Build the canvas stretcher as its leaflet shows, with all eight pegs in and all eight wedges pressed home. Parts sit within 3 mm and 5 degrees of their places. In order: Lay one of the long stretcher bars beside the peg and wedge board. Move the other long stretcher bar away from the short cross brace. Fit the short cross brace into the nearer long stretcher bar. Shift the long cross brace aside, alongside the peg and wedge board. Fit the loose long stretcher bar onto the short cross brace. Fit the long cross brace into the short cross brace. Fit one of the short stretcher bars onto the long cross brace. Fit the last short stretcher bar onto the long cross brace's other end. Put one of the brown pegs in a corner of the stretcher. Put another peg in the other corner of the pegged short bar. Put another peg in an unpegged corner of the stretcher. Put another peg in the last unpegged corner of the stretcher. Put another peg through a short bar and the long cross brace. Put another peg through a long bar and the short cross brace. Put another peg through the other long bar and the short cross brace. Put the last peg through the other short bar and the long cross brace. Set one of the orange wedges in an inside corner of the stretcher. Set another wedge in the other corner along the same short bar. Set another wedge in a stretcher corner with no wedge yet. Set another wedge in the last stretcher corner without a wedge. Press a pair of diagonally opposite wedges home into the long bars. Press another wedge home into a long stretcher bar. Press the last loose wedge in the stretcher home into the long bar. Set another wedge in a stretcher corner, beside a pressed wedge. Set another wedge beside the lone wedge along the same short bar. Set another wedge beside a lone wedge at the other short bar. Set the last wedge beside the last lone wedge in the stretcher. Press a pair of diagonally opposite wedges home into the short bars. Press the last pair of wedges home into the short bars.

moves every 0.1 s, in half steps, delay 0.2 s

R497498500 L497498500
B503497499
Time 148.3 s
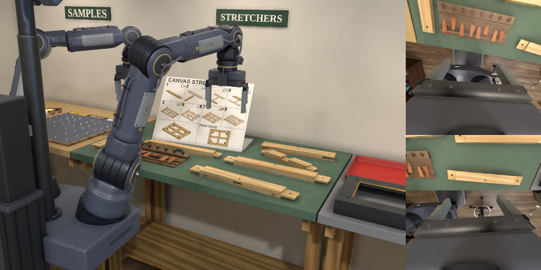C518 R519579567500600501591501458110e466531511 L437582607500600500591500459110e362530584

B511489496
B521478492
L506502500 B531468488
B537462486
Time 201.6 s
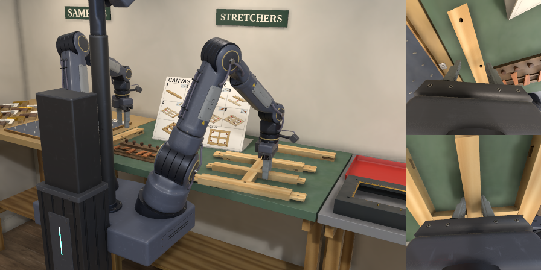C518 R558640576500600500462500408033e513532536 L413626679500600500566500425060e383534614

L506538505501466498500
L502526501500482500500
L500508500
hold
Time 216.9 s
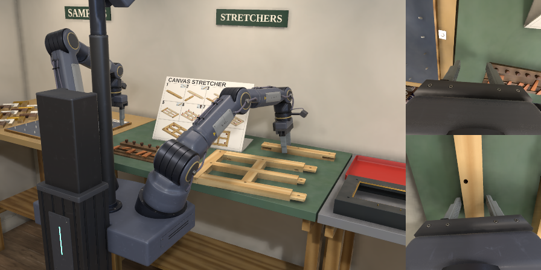C518 R590640645516598493456500410059e528575591 L405622670500600500593500462061e377531604

hold
R500500497500500500490
R500500497500500500490
R500494497500500500490
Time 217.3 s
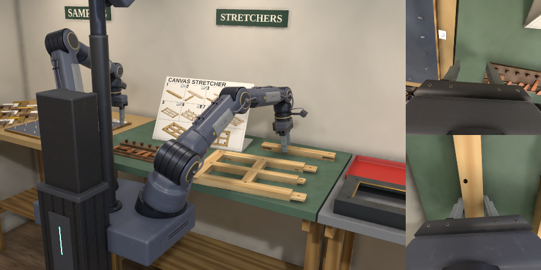C518 R590639645516598493456500410045e528575591 L405622670500600500593500462061e377531604

R500474497
R500452487500494500500 L500498497
R502442457498480499500
R505446423500464500500
R507464393500450500500
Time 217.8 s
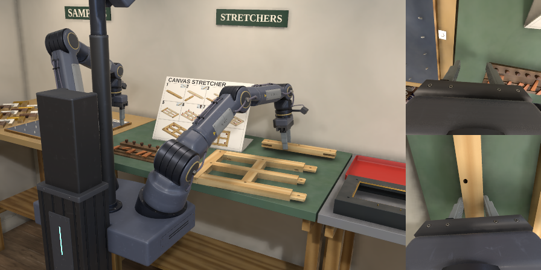C518 R590633643516598493460500408045e527569588 L405622670500600500593500462061e377531604

R507486377500442500500
R508496373500440500500
R509498372499440502500
R507498370497440500500
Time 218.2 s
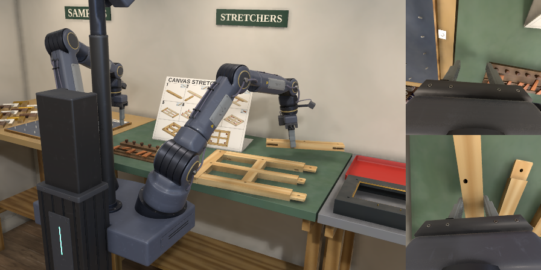C518 R591627623518598499492501400045e525551572 L405622670500600500593500462061e377531604

R505498373499440502500
R506498372500438500500
R507498370500438500500
R506498372499440502500
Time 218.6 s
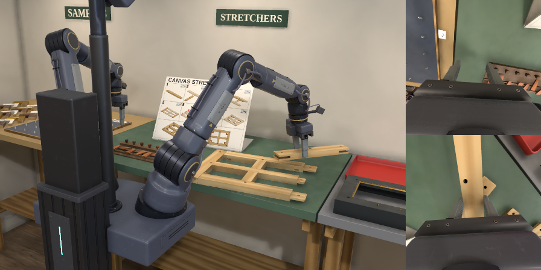C518 R593627592516598508542501409045e525539543 L405622670500600500593500462061e377531604

R506498375499440502500
R505502379500442500500
R503512388498446499500
R502530410498458499500
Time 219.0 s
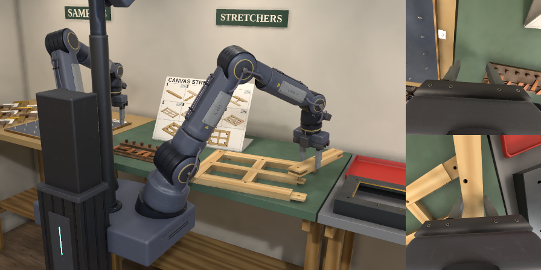C518 R595627565510598514578501437045e523537529 L405622670500600500593500462061e377531604

R503542440500470500500
R500546472500484500500
R499538492
R497520497
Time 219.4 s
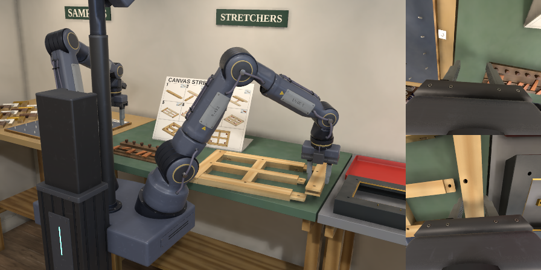C518 R596635548506598516592501461045e526539526 L405622670500600500593500462061e377531604

R498504499
hold
hold
L530500480500500500497
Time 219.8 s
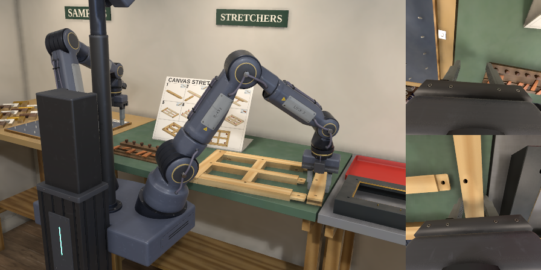C518 R596639548506599516592500462045e527539527 L405622670500600500593500462061e377531604

L562502461500500500497
L588504446
L601504439
L607504436
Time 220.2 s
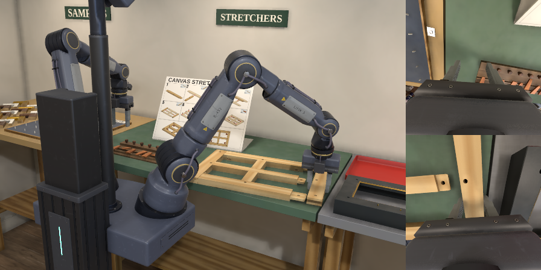C518 R596639548506599516592500462045e527539527 L417623663500600500593500462059e378531603

L608504434
L606506433
L605506434
L609504433
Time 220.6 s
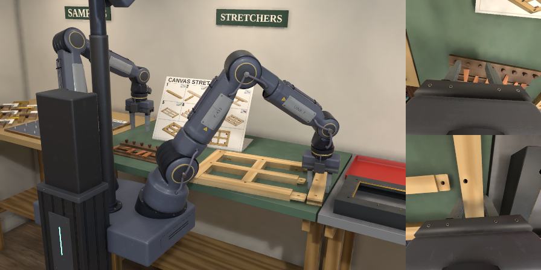C518 R596639548506599516592500462045e527539527 L438624651499600500593501462058e383531605

L607502436
L607504436
L607506436
L605504434e584510490
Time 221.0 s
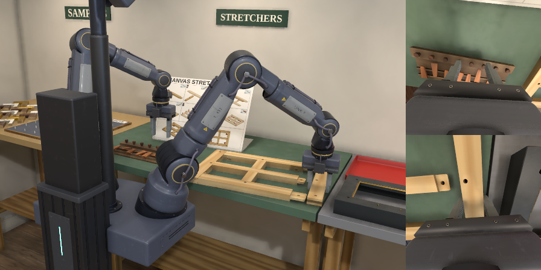C518 R596639548506599516592500462045e527539527 L465625635499600500593501462058e400531608

L607504436501502498500
L608504434
L603506437
L598508439
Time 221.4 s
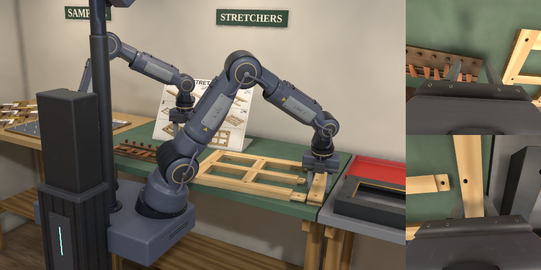C518 R596639548506598516592500462045e527539527 L489626621499600501592501462058e420534605

L590514443
L569526456
L544534472
L520522488
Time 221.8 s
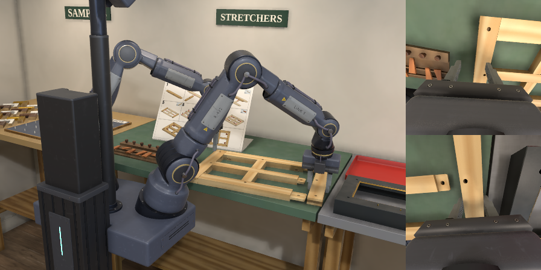C518 R596639548506598516592500462045e527539527 L508630609499600501592501462058e436541601

L504506495
hold
hold
hold
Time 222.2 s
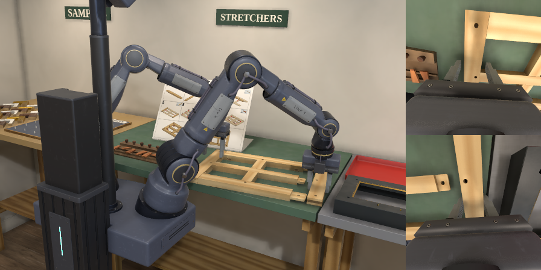C518 R596639548506599516592500462045e527539527 L511633607500600500592501462058e440543600

hold
hold
L496498502
hold
L496498502
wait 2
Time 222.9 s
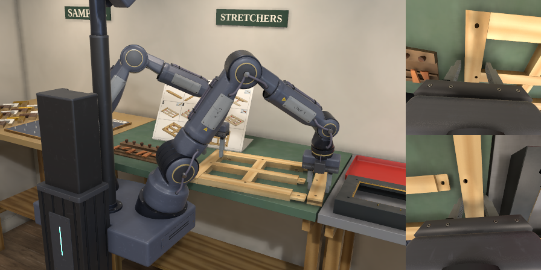C518 R596639548506599516592500462045e527539527 L511633608500600500592500462058e439543600

L497514497
L497528497
L497534497498498499500
L497530497
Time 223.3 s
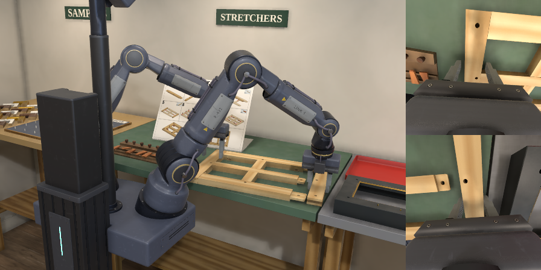C518 R596639548506599516592500462045e527539527 L511636607500600500592500462058e440543600

L498518499
hold
hold
hold
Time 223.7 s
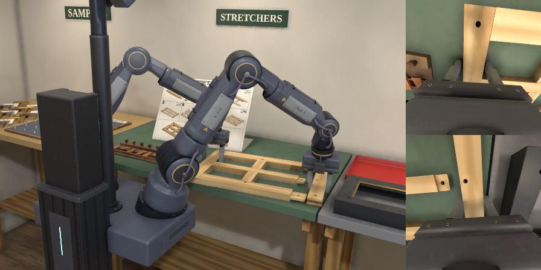C518 R596639548506599516592500462045e527539527 L511640607500600500593500462058e442545601

L497498500501500498460
L497498500501500498460
L496498499500500500460
hold
L498498499500500500460
L498498499500500500490
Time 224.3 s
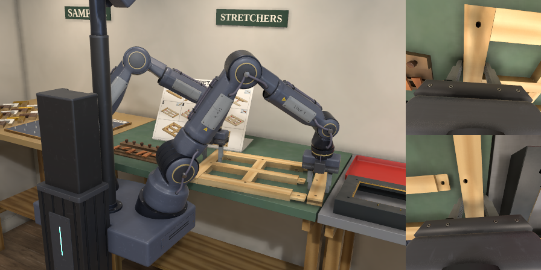C518 R596639548506599516592500462045e527539527 L511640607500600500593500462045e441544601

L498498499500500500490
L497498500500500500490
hold
hold
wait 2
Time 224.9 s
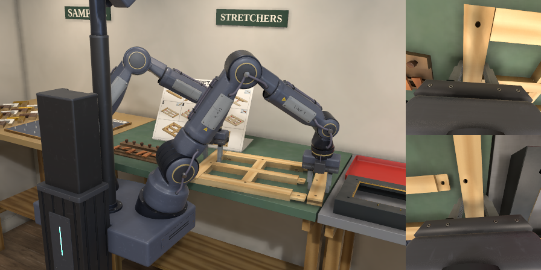C518 R596639548506599516592500462045e527539527 L511640607500600500593500462045e442544601

R494498500
R492502504503502500500
R489502504 L497498497
R489500504
R486500504502500501500
R485500506
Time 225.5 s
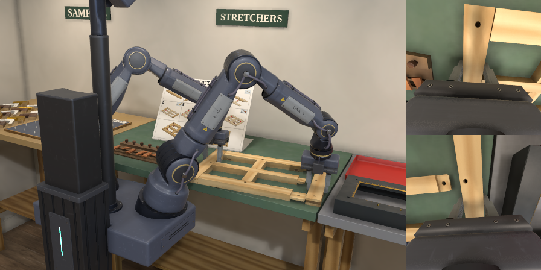C518 R595640548507598517592500461045e526539527 L511640607500600500593500462045e442544601

R485500506
R486500504
R486500504
R486500504
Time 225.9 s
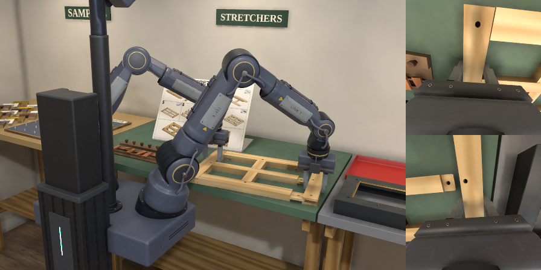C518 R593640549507598517592501461045e525538526 L511640607500600500593500462045e442544601

R486500504
R486500504
R485500506
R485500506
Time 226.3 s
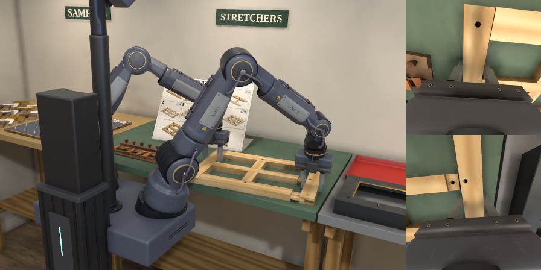C518 R591640550507598517592501461045e523537526 L511640607500600500593500462045e442544601

R486500504
R486500504
R486500504
R486500504
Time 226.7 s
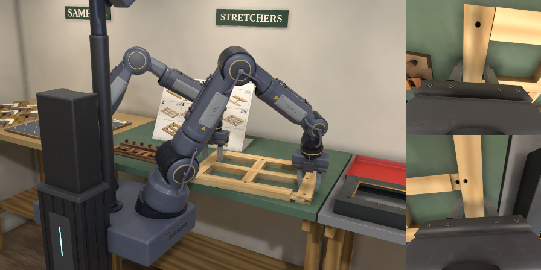C518 R588640551507598517592501461045e522537525 L511640607500600500593500462045e442544601

R486500504
R483500504
R483500504
R486500504
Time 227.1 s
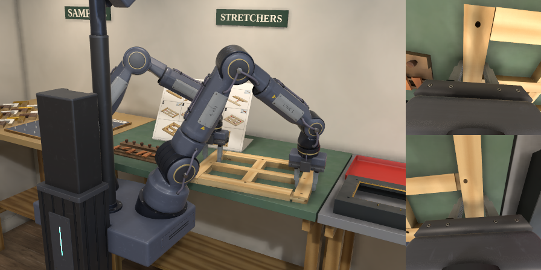C518 R586640552507598517592501461045e521536524 L511640607500600500593500462045e442544601

R489500504
hold
hold
hold
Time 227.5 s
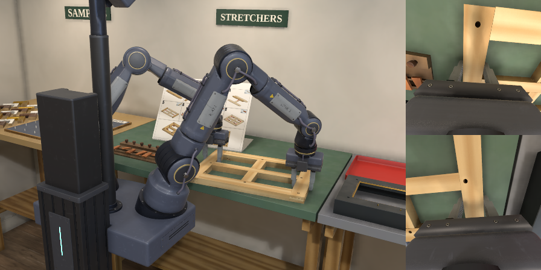C518 R584640553507598517592500461045e520535524 L511640607500600500593500462045e442544601

R497498500500500500500
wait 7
R497498500500500500516 L498498499500500500514
hold
hold
hold
hold
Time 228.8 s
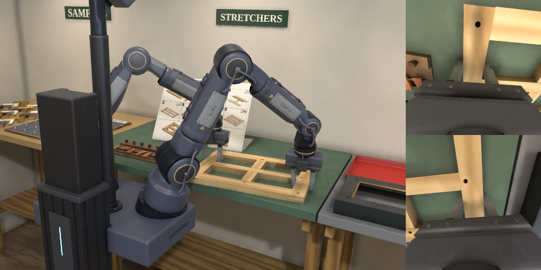C518 R584640553507598517592500461045e520535524 L511640607500600500592500462047e442544601

hold
R498494499 L497494500
R497476497 L497476500
R496456499502500501500 L497454500
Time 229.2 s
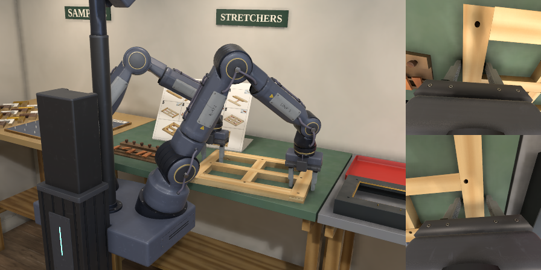C518 R584640553507598517592500461061e520535524 L511640607500600500593500462059e442544601

R494438500 L497436497
R497432500500500500500 L498432499
R497438500 L498436499
R496454499 L496454499
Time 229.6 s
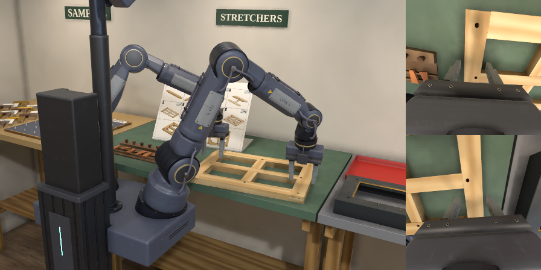C518 R584630553506598518592501461061e514533521 L511630607500600500593500462059e437541600

R497474500 L497474500
hold
hold
R498498499
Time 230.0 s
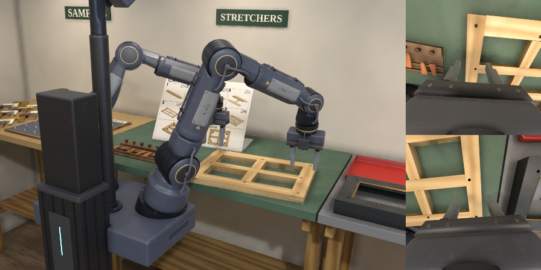C518 R584622553506598518592501461061e512532519 L511622607500600500593500462059e436540599

B498500500
B490500500
B478501499
B471501499
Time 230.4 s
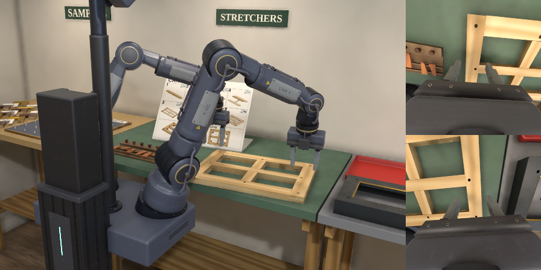C518 R584622553506598518592501461061e512532519 L511622607500600500593500462059e436540599

B474501499
hold
hold
hold
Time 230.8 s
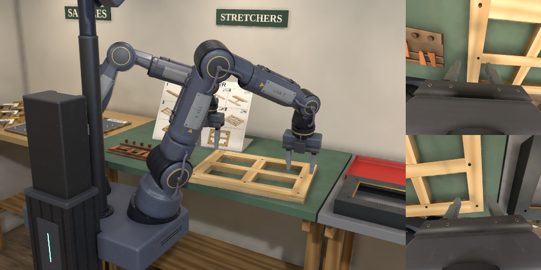C518 R578621543507598518592501460061e506532510 L505621597500600500592500462059e430540590

hold
hold
hold
hold
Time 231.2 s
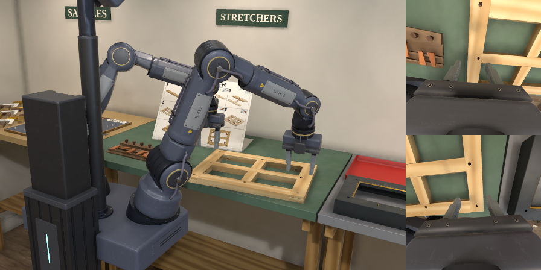C518 R578622544506598518592501461061e506532510 L505622598500600500592500462059e430540590

hold
R470500520500500500465 L465490504500496500500
R441502545500502500500 L429482511500492500500
R416500563 L398472516500490500500
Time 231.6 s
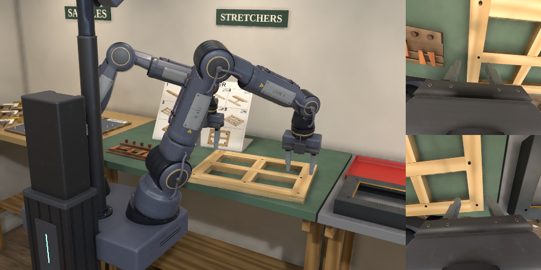C518 R578622544506598518592501460061e505532509 L505622598500600500592500462059e428539590

R406504572498502499500 L385470516499490502500
R402506577500502500500 L382470516497490500500
R404504576500504500500 L382470519496490502500
R400504578 L378468518495492503500
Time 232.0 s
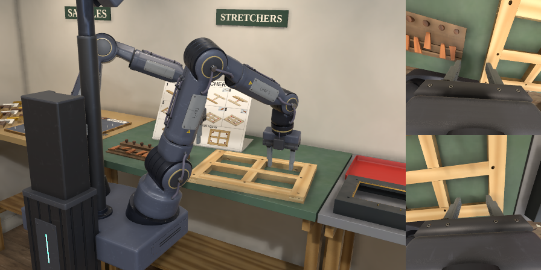C518 R560623558507598517591500459044e500531505 L483616601500600500595500469059e407531590

R400504578500502500500 L378468518493496502500
R403506575500504500500 L379470516489500504500
R403506575 L379468516488502505500
R402506577502502501500 L378468518485506506500
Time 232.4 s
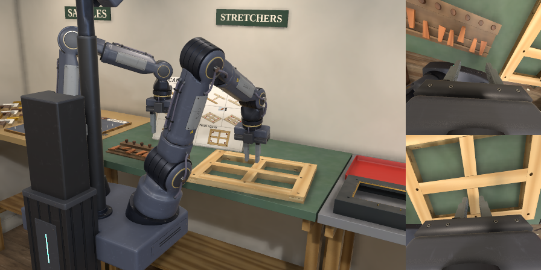C518 R539624575508598516590500457026e501531506 L457610605500600495596499473059e382528589

R400506578502502501500 L378466518481510507500
R402506577502504501500 L379466516479512509500
R402506577 L379466516479514509500
R402504577500504500500 L378466518479514509500
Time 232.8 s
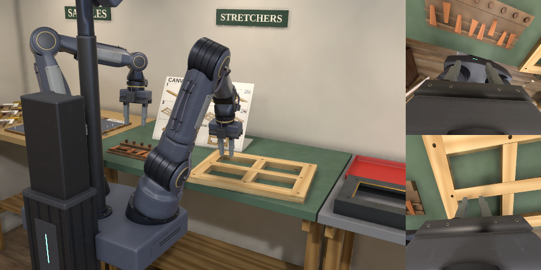C518 R518626592508598516590500456026e506532516 L431603609495598483595499468059e364531584

R402506577 L377464519482514509500
R404506574502502501500 L378464521488512505500
R412508567502504501500 L381466520495510503500
R429510553 L384468523506506500500e444526461
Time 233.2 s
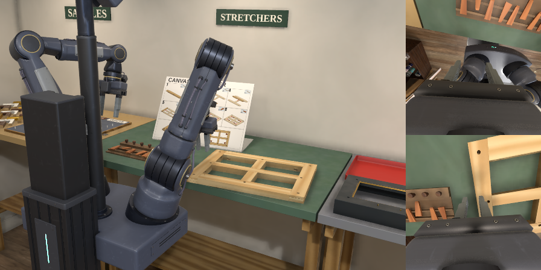C518 R496628609508599515589500454026e507533536 L405596613488595471591499459059e352534577

R447512542 L383466527515502494500e435536453
R471506522 L385466531527496489500
L392470532534492487500
L409472528533492489500
